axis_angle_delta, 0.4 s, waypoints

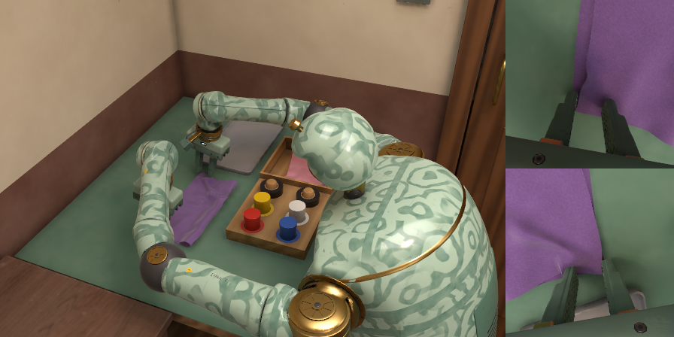R 681 -227 29, 16 2 -99, 99 1 16, 28. L 674 7 25, 15 0 -99, -99 -1 -15, 29. Base. Camera -38 807 955, 39 -70 -59, -88 -47 -3

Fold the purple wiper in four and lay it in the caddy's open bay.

right position: 0.2 0.0 2.7; rotation: 0.01 0.06 -1.00 1.0; gripper: 3.2
left position: 0.2 0.0 2.6; rotation: 0.01 0.06 1.00 1.0; gripper: 3.2
base: 0.0 0.0 0.0
